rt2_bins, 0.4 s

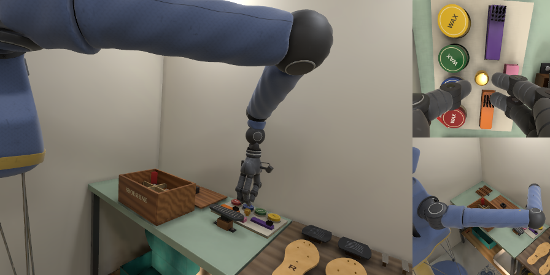R 779 -456 83, 0 0 -100, -99 12 0, 26, tips 0 -25 176, 15 23 178, -15 24 178. Base. Camera -38 -796 421, 81 57 -11, 58 -81 7

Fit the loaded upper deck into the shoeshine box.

0 128 129 106 128 128 126 210 128 128 128 128 128 128 128 128 128 128 128 128
